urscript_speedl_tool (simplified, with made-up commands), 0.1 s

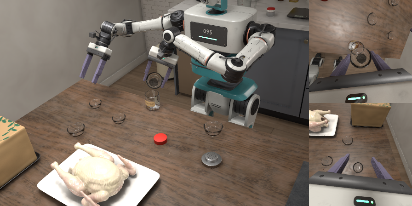R -392 719 1362, -45 74 -49, -73 0 68, 88. L -75 749 1329, -38 92 13, -90 -40 19, 79. Base. Camera 892, -5 55 84, 100 10 0

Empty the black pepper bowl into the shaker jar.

right: speedl(in_tool([0.000, 0.000, 0.000, 0.00, 0.00, 0.00]), a=5)
right: rq_move(80)
left: speedl(in_tool([-0.066, 0.079, 0.054, -0.09, -0.15, 0.01]), a=5)
left: rq_move(108)
set_base([0.000, 0.000, 0.00])
